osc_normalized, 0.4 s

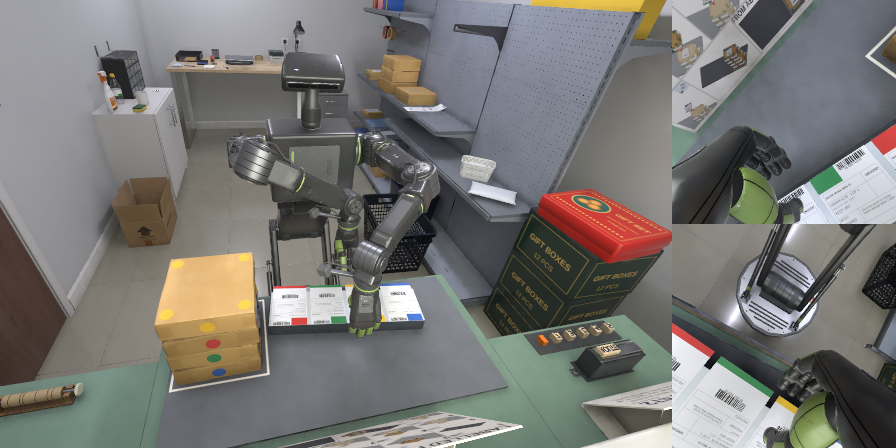R 355 46 910, 67 -8 -74, -73 11 -67, 46, tips 15 17 124, 21 77 125, 4 78 125, -12 78 122, -28 80 110. L 534 31 916, -56 7 -82, -81 12 57, 35, tips 15 -22 124, 21 -72 125, 4 -72 126, -12 -73 122, -27 -75 109. Base. Camera 1082 -189 1612, -79 22 -57, 23 97 6

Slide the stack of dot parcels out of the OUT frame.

[0.011, -0.014, -0.137, 0.000, 0.000, 0.000, 0.04, 0.000, 0.000, 0.000, 0.000, 0.000, 0.000, 0.000, 0.000, 0.000, 0.000, 0.000, 0.000, 0.000, 0.000, 0.000, -0.006, -0.002, -0.146, 0.000, 0.000, 0.000, 0.27, 0.000, 0.000, 0.000, 0.000, 0.000, 0.000, 0.000, 0.000, 0.000, 0.000, 0.000, 0.000, 0.000, 0.000, 0.000, 0.000, 0.000, 0.000]
